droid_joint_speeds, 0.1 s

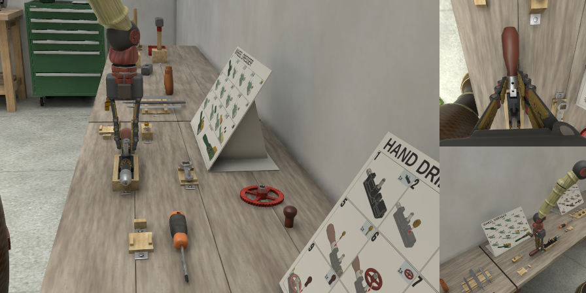R joints -25 21 34 91 -1 34 136, 536 233 832, 0 -1 -100, 94 -35 0, 24. Torso joints 196. Base. Camera 133 -909 1255, 49 80 -34, 86 -51 4

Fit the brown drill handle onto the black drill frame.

[0.04, -0.04, 0.02, 0.05, 0.00, -0.03, -0.04, 1.00, 0.000, 0.000, 0.000, 0.00]
